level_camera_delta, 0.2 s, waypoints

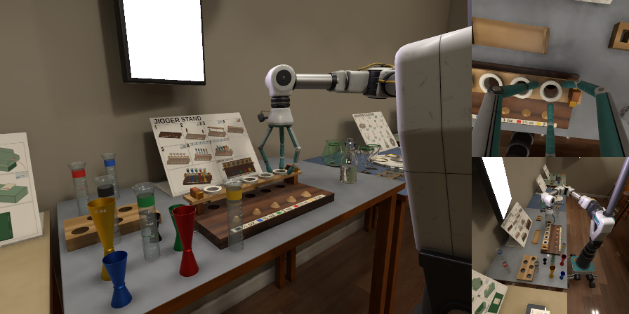R 141 221 806, 0 100 -1, 97 0 24, 56, tips 0 -34 199, 30 17 199, -30 17 199. Base. Camera 308, -1 21 98, 100 3 0

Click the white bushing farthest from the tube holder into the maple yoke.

R500489499500500500499t500500500i500500500m500500500 B500500500
